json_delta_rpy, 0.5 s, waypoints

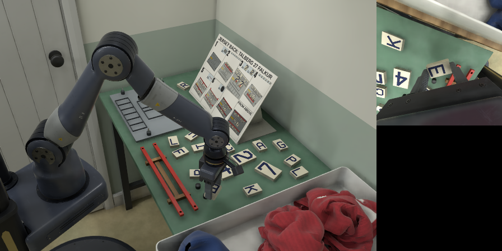R 339 -391 75, 0 1 -100, -98 -20 -1, 55. Base. Camera -312 -826 925, 61 50 -61, 63 -77 0

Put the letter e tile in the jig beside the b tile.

{"arm": {"position": {"x": 79.0, "y": 105.6, "z": 8.7}, "rotation": {"roll": -0.1, "pitch": -0.1, "yaw": 34.5}, "grip": 0.41}}
